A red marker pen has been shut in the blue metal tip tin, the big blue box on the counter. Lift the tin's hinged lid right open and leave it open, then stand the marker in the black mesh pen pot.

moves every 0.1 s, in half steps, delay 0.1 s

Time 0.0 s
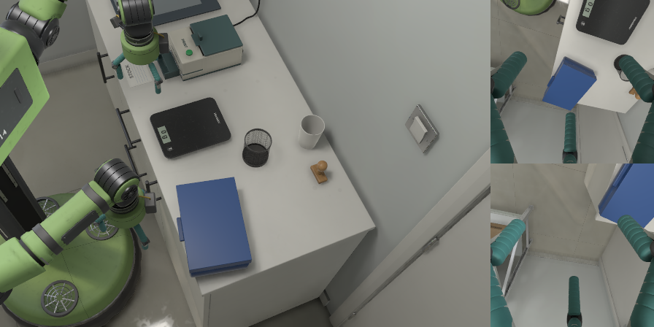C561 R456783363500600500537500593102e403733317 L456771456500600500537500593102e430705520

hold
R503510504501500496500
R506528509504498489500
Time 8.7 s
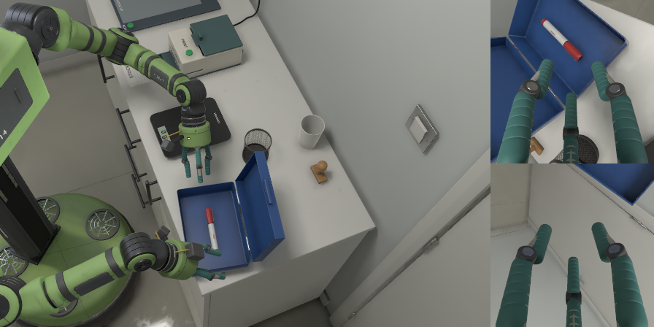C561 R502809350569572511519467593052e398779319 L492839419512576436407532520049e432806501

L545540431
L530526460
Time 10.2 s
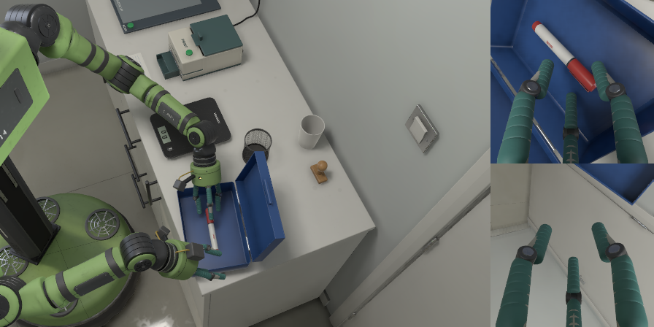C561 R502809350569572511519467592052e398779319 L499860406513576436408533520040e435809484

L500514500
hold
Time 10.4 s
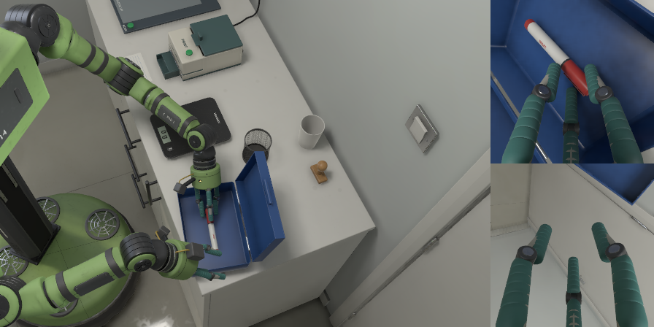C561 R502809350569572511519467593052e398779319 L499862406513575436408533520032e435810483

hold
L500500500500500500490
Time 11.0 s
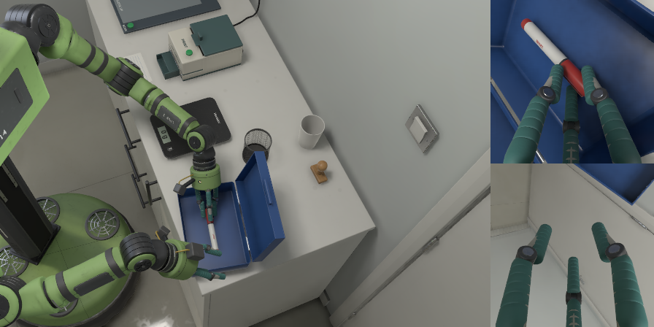C561 R502809350569572511519467592052e398779319 L499863406513576436408533520024e435810483

L500500500500500500490
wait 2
L500486500
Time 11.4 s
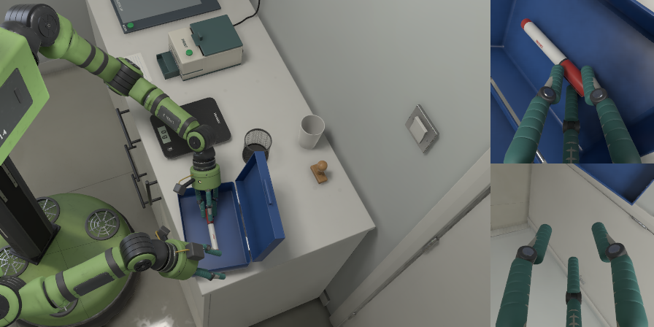C561 R502809350569572511519467592052e398779319 L499863406513576436408533520024e435810483

L498468500e499500506
L496440501
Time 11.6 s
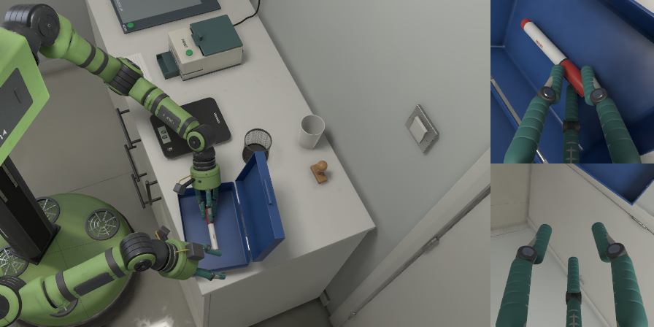C561 R502809350569572511519467592052e398779319 L498859406513576436408533520024e435809484

L492420503500502498500
L492404515503504493500
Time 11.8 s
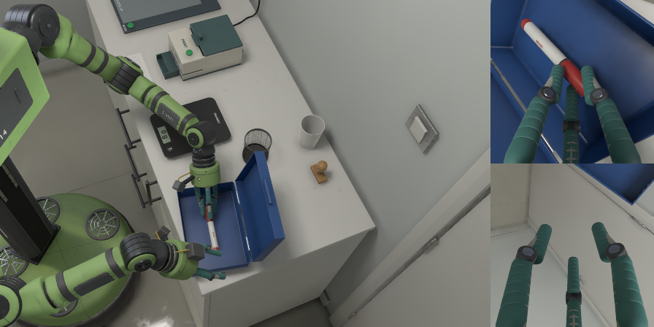C561 R502809350569572511519467592052e398779319 L498854406513576436408533520024e435809486

L495402531509510484500
L501412555519518470500
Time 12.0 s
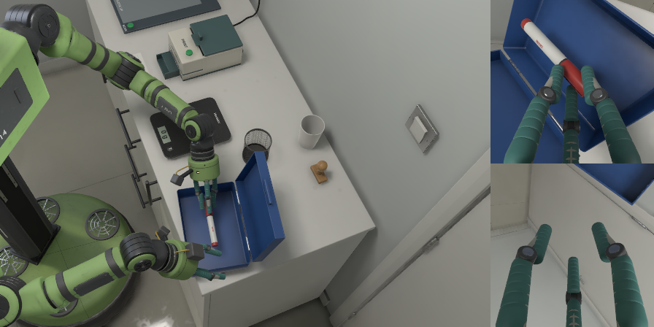C561 R502809350569572511519467592052e398779319 L497845408515576437409536522024e436807490

L508424572529526458500
L511434577537530453500e512460561
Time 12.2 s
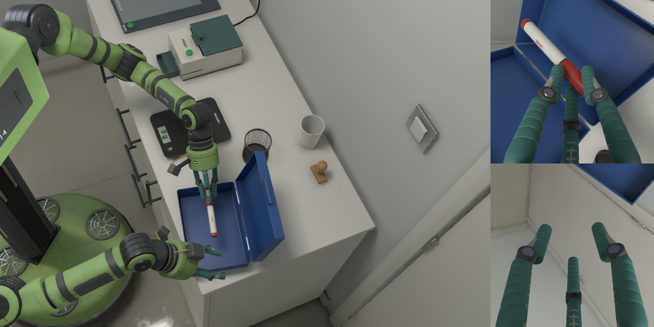C561 R502809350569572511519467592052e398779319 L498838414520579442416544531024e437804496

L515438577541532453500e515458554
L518440570543534456500e518456546
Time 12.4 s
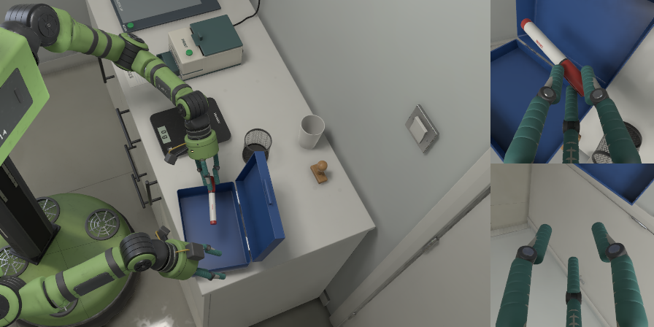C561 R502809350569572511519467593052e398778319 L499832421527582450427551545024e438800501

L520442568544536458500
L521442563546536460500
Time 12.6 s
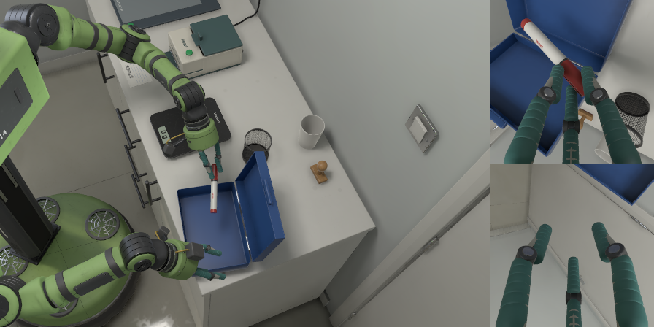C561 R502809350569572511519467592052e398779319 L501827427533584458440553559024e440796505

L521444563548536461500
L523444561551536465500
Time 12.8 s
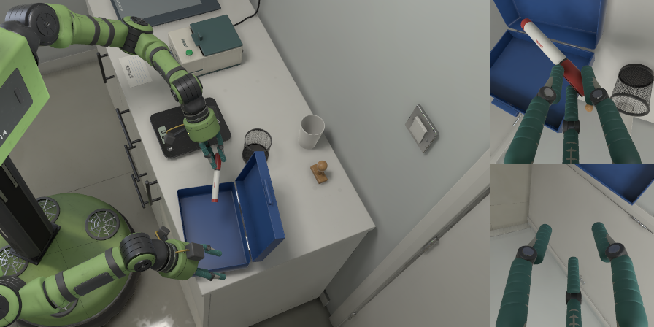C561 R502809350569572511519467592052e398779319 L502822433539586466453550573024e442791508

L526444558552536469500
L530442556554536471500
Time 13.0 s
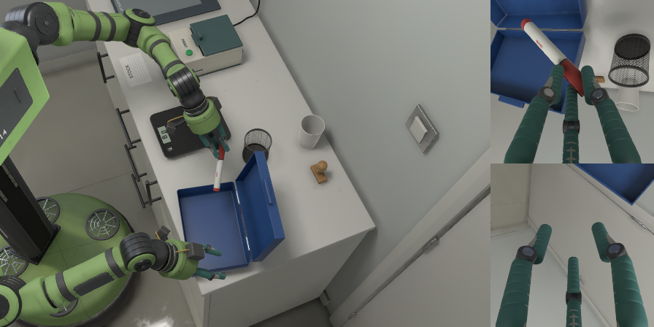C561 R502809350569572511519467593052e398779319 L504817438544586475467542585024e444787510

L536442555554534473500
L542444556557534476500
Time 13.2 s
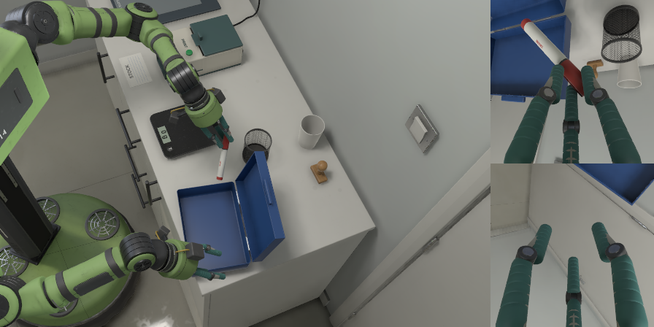C561 R502809350569572511519467593052e398779319 L507812443550585484480529593024e447782511

L550448554557534480500
L562458554560534482500
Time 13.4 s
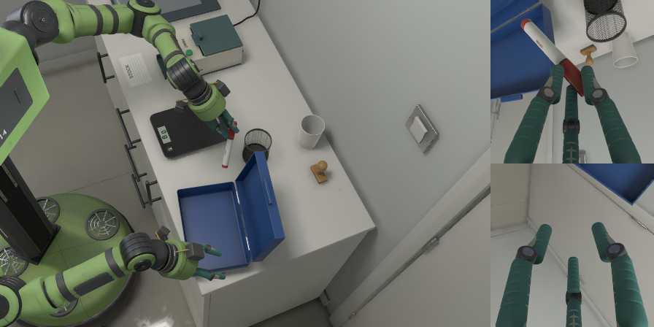C561 R502809350569572511519467593052e398779319 L511807448554584493491513599024e449778511

L575470550560534484500
L589490546561532488500
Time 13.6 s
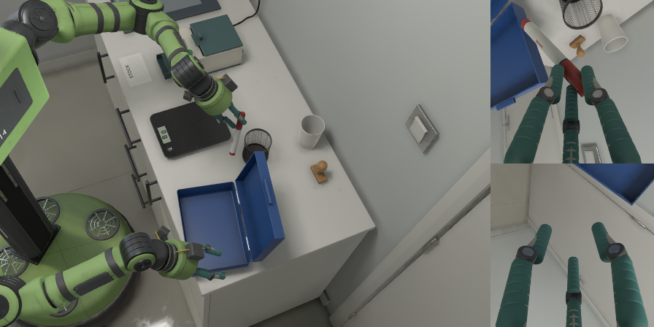C561 R502809350569572511519467593052e398779319 L518804453558581503502495600024e451775510

L594508541559528490500
L582520531541520493500
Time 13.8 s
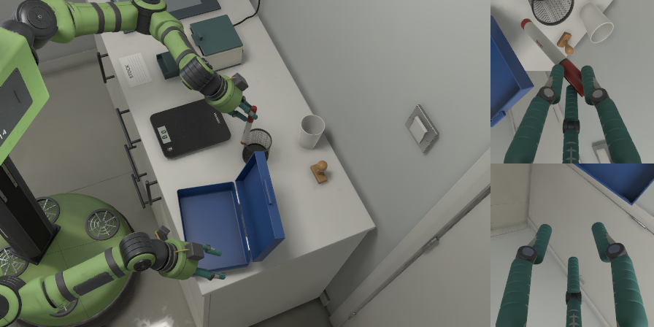C561 R502809350569572511519467593052e398779319 L526804456561578512510477597024e454774507

L562522518522510496500
L534514508
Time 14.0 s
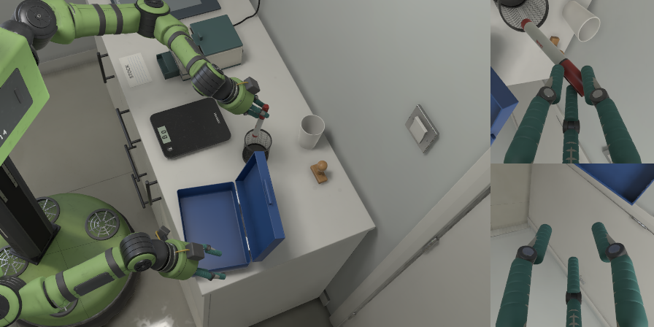C561 R502809350569572511519467592052e398779319 L532806459563576517514468594024e455773505

hold
hold
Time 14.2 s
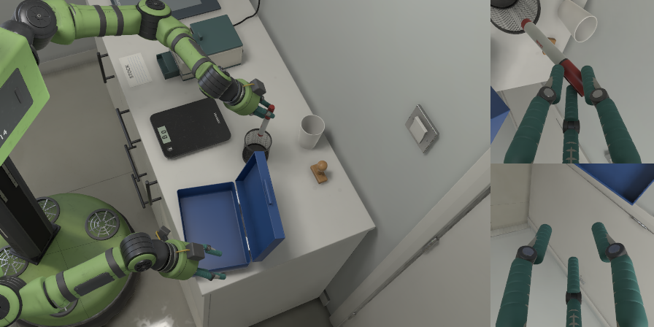C561 R502809350569572511519467593052e398779319 L534807459563576517514467593024e456773504

hold
L500502500
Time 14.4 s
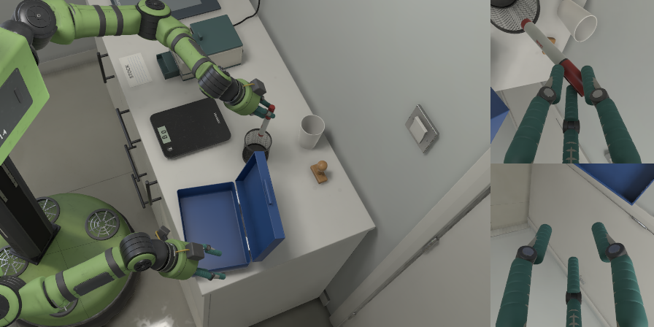C561 R502809350569572511519467592052e398779319 L534807459563576517514467593024e455773504

L500504500
L500520500e496514499
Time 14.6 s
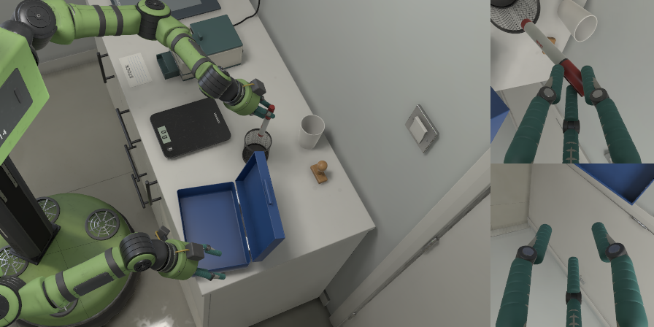C561 R502809350569572511519467592052e398779319 L534807459563576517514468594024e455774504

L500540500
L500572498
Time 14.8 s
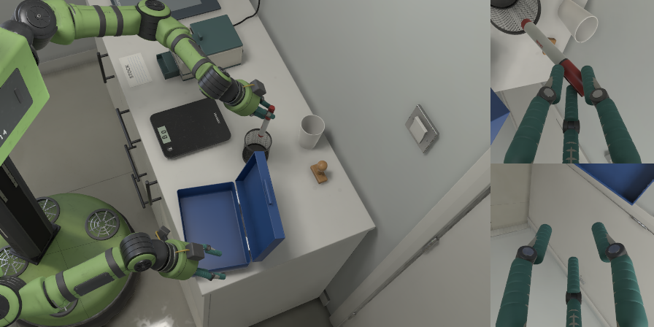C561 R502809350569572511519467593052e398779319 L534810459563576517514468594024e455775504

L500594498500502498500
L498608498
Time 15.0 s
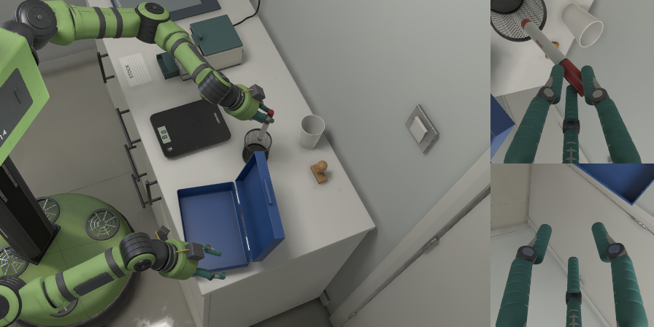C561 R502809350569572511519467592052e398779319 L534820459563576517514467593024e454778503

L498606498
L498588498
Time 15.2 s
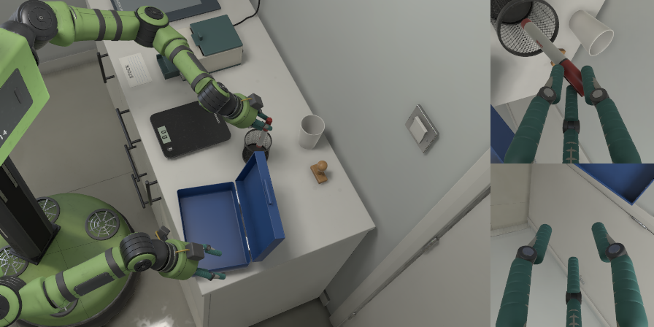C561 R502809350569572511519467592052e398779319 L534827459564575516515467593024e453781503

L498570498
L500548500
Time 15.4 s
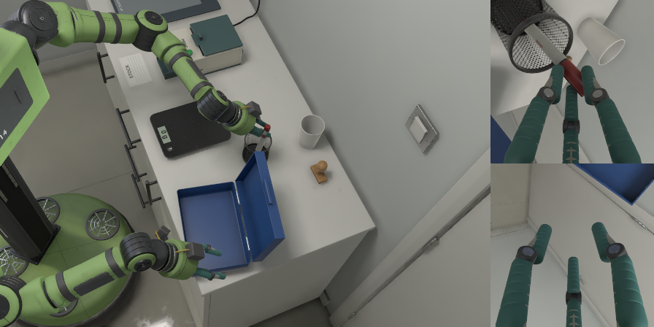C561 R502809350569572511519467593052e398779319 L534834459564575516515468593024e452784502

L500534500
L500518500
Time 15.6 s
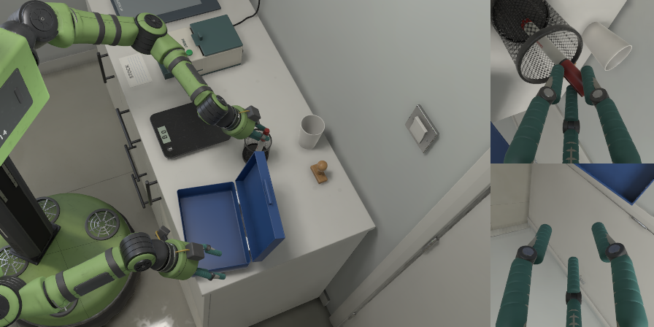C561 R502809350569572511519467592052e398779319 L534838459564575516515468593024e451785501

hold
hold
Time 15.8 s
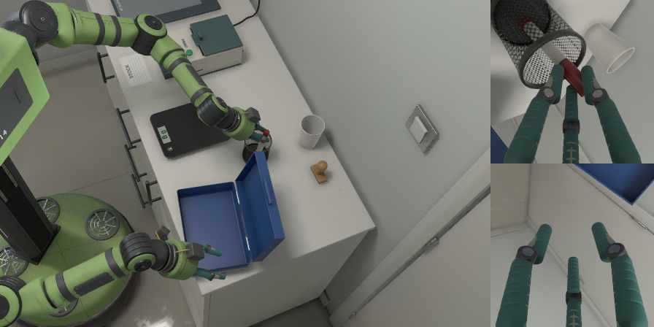C561 R502809350569572511519467593052e398779319 L534839459564575516515468593024e451785501

L500500500
hold
L500500500500500500511
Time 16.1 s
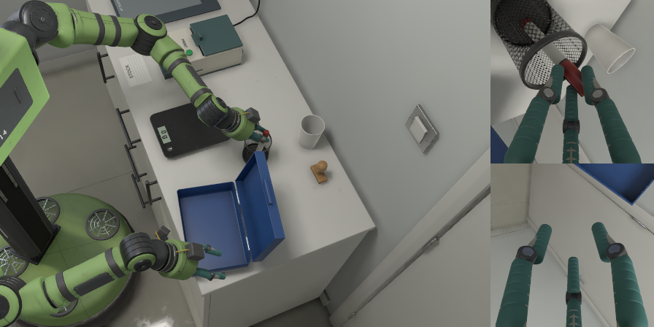C561 R502809350569572511519467592052e398779319 L534839459564575516515468593024e451785501

hold
hold
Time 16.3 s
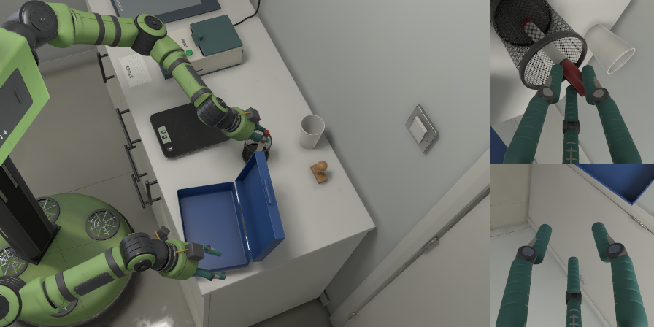C561 R502809350569572511519467592052e398779319 L534839459564575516515468593035e451785501

hold
L500498500
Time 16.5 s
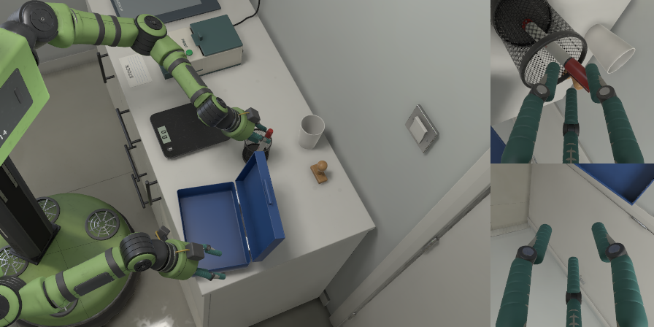C561 R502809350569572511519467592052e398779319 L534839459564575516515468593035e451785501

L494490499
L487476496
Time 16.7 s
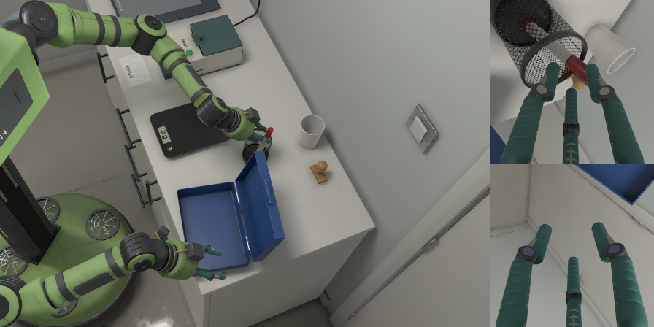C561 R502809350569572511519467592052e398779319 L534838458564575516515468593035e451785501

L477454494
L466432492e497486519
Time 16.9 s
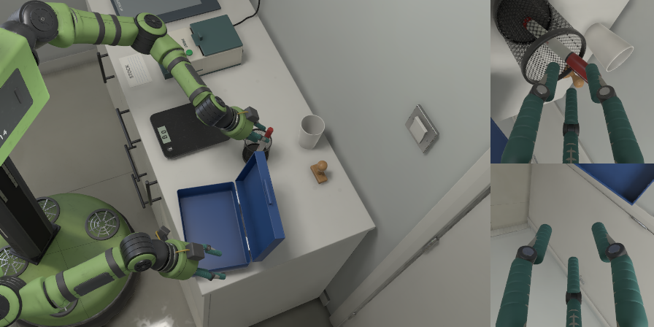C561 R502809350569572511519467592052e398779319 L532835458564575516515468593035e451784502

L458408491
L449392488500498500508
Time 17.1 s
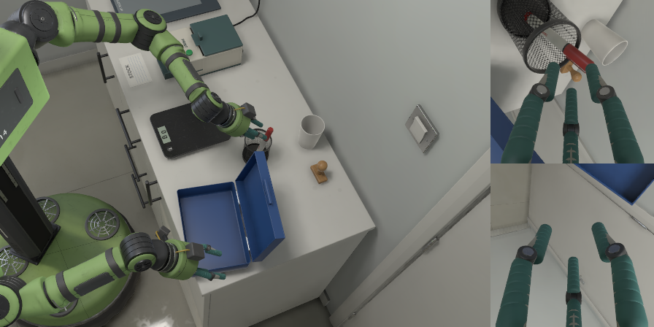C561 R502809350569572511519467592052e398778319 L528828457564575516515468593035e451783505

L447386489
L451390488502500500526
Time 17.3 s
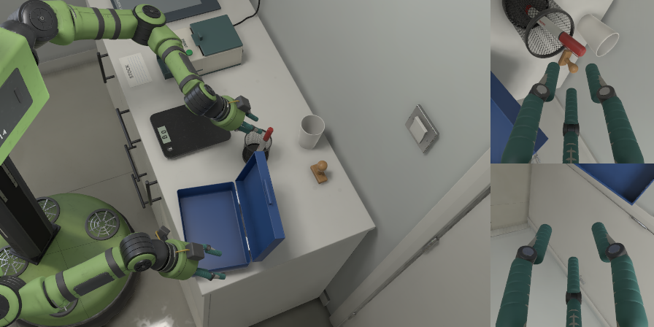C561 R502809350569572511519467593052e398778319 L524818456564575516514468594042e451779507

L462414490
L475438494
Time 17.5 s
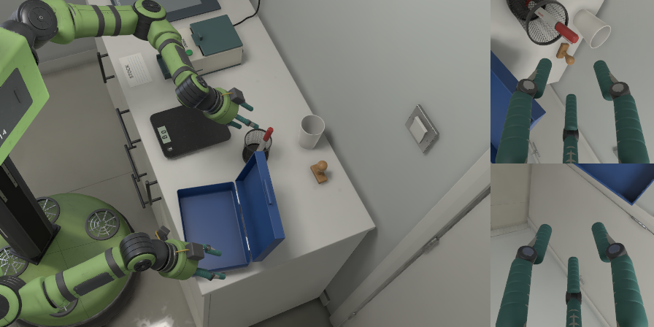C561 R502809350569572511519467592052e398779319 L520809455564575516515467593061e452777508

L487468496
hold
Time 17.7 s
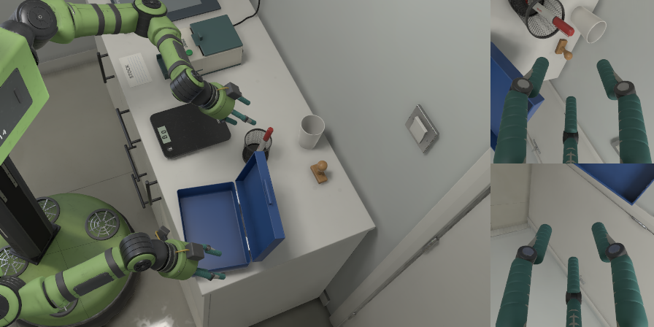C561 R502809350569572511519467592052e398779319 L518805455564575517515467593061e453775508

hold
L500500500
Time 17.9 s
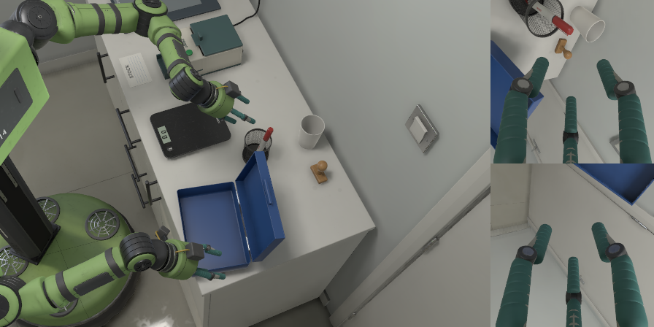C561 R502809350569572511519467593052e398779319 L518805455564575517515467593061e453775508

hold
hold
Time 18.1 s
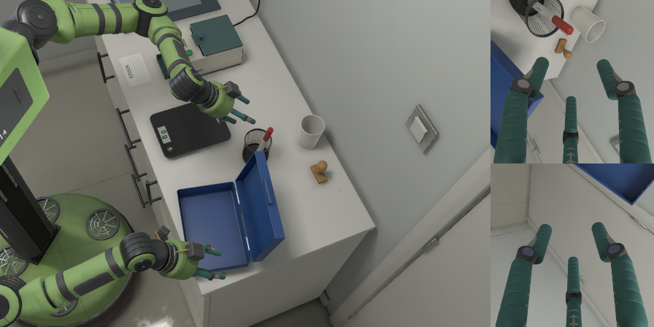C561 R502809350569572511519467592052e398779319 L518805455564575517515467593061e453775508

hold
hold
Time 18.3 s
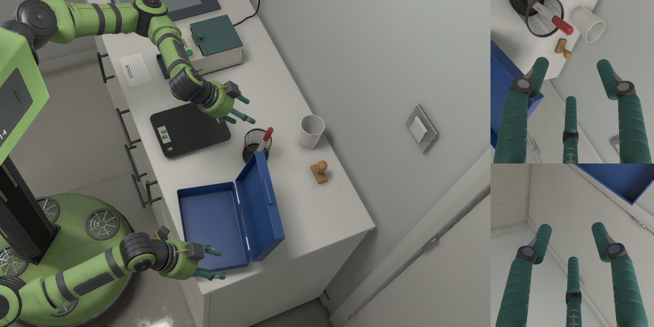C561 R502809350569572511519467593052e398778319 L518805455564575517515467593061e453775508

hold
hold
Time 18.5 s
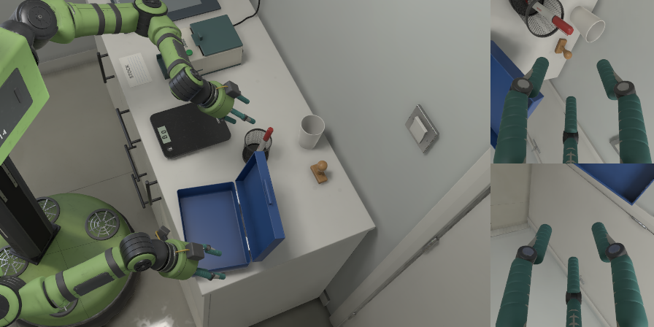C561 R502809350569572511519467593052e398778319 L518805455564575517515467593061e453775508

done
